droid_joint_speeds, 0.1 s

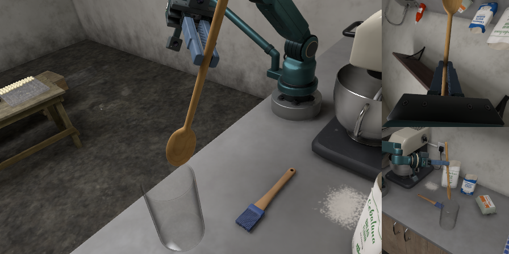R joints 6 33 39 69 72 -89, 442 145 1288, 50 84 -22, -84 39 -38, 11. Camera 664 437 1447, -42 -68 -60, -79 60 -14

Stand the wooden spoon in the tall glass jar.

[0.00, 0.05, 0.01, 0.02, -0.02, -0.06, 1.00]
